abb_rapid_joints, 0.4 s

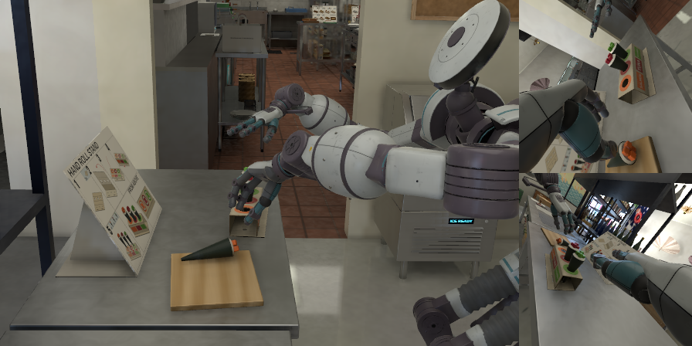R joints 63 59 -6 110 95 -64 -26, 721 -328 138, 27 32 -91, 58 70 42, 59, tips 89 108 107, 47 180 116, 8 194 121. L joints 149 63 -115 124 64 -33 6, 735 169 126, 50 6 -87, -42 89 -18, 52, tips 22 -22 153, 30 -94 154, 6 -94 155. Torso joints 281. Base. Camera 673 1485 660, 2 -95 -31, -100 -3 2
T_ROB_R: MoveAbsJ [62.5,58.5,-5.6,110.4,95.0,-64.0,-25.7], vmax, fine, tool0;
T_ROB_R: g_MoveTo 58.6;
T_ROB_R: Set_thumb [88.7,108.0,106.8];
T_ROB_R: Set_index [47.1,180.0,115.7];
T_ROB_R: Set_middle [8.2,194.0,120.7];
T_ROB_L: MoveAbsJ [149.3,62.6,-114.8,123.7,63.8,-33.0,6.0], vmax, fine, tool0;
T_ROB_L: g_MoveTo 52.2;
T_ROB_L: Set_thumb [21.6,-21.7,152.9];
T_ROB_L: Set_index [29.7,-94.1,154.2];
T_ROB_L: Set_middle [6.2,-94.5,154.5];
Set_torso [281.3];
Set_base [0.0,0.0,0.0];

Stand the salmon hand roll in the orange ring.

T_ROB_R: MoveAbsJ [62.5,58.5,-5.6,110.4,94.9,-64.0,-25.7], vmax, fine, tool0;
T_ROB_R: g_MoveTo 58.3;
T_ROB_R: Set_thumb [88.7,107.6,106.5];
T_ROB_R: Set_index [47.2,180.8,114.9];
T_ROB_R: Set_middle [8.2,194.1,120.7];
T_ROB_L: MoveAbsJ [147.6,66.1,-117.7,123.8,64.7,-29.5,-17.5], vmax, fine, tool0;
T_ROB_L: g_MoveTo 52.3;
T_ROB_L: Set_thumb [21.8,-21.6,152.8];
T_ROB_L: Set_index [29.6,-93.5,154.2];
T_ROB_L: Set_middle [6.2,-94.1,155.0];
Set_base [0.0,-0.1,0.0];
